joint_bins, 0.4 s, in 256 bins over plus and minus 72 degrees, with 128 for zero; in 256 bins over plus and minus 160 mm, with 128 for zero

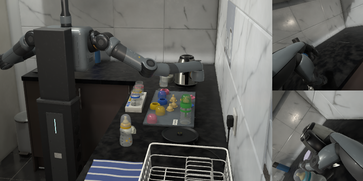R joints -3 57 28 54 133 -72 4, 479 -611 137, 44 90 -6, 89 -44 -13, 15, tips 46 4 121, 23 40 115, 6 30 105, -11 26 87. L joints -5 58 -5 140 46 -50 35, 505 188 195, 24 -38 -89, -91 24 -34, 68, tips 16 -4 123, 27 -88 125, 6 -89 125, -13 -40 67. Torso joints 719. Base. Camera -1730 -929 727, 91 26 -32, 27 -96 -1

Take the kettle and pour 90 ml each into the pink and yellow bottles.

128 128 128 129 128 129 129 45 128 128 128 128 128 128 128 128 128 128 129 124 128 128 128 128 128 128 128 181 128 128 128 128 128 128 128 128 128 128 128 128 128 128 128 128
